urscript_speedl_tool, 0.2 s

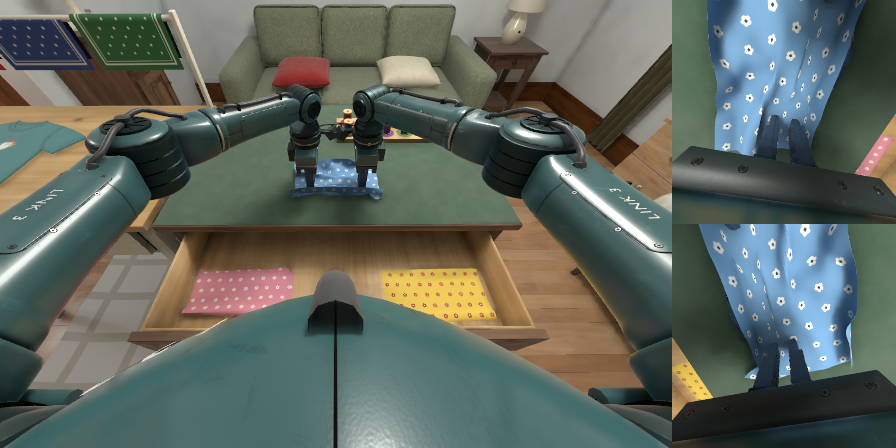R 70 445 495, -1 100 0, 0 0 100, 14. L -69 445 494, 0 100 0, 1 0 -100, 15. Base. Head 0 52. Camera 1239, 0 79 62, 100 0 0

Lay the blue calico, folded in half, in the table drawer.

speedl(in_tool([-0.001, 0.001, 0.015, 0.00, 0.00, 0.00]), a=5) # right
rq_move(223) # right
speedl(in_tool([-0.001, 0.000, 0.012, 0.00, 0.00, 0.00]), a=5) # left
rq_move(220) # left
set_base([0.000, 0.000, 0.00])
set_head([0.00, 0.00])
